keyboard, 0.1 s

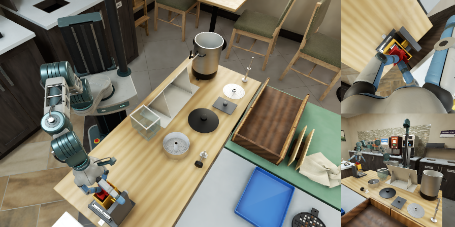R -261 852 319, 18 98 -11, -57 1 -82, 0, tips 0 -9 157, 127 0 136, 0 9 157, -122 0 139. Base. Camera 1862, 1 78 62, 100 -1 0

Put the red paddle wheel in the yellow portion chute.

> d1 f1 i1 j1
